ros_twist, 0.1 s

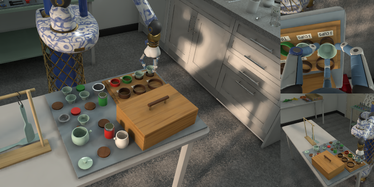R 421 396 84, 0 0 -100, 58 82 0, 47, tips 0 -32 146, 27 16 146, -28 16 146. Base. Camera 1551 -265 979, -68 36 -64, 43 90 6

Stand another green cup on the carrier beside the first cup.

twist: {linear: {x: -0.010, y: -0.001, z: -0.029}, angular: {x: -0.09, y: 0.01, z: 0.00}}
gripper: {position: 0.032}
thumb: {thumb_x: 0.000, thumb_y: 0.000, thumb_z: 0.000}
index: {index_x: 0.000, index_y: 0.000, index_z: 0.000}
middle: {middle_x: 0.000, middle_y: 0.000, middle_z: 0.000}
cmd_vel: {linear: {x: 0.000, y: 0.000}, angular: {z: 0.00}}
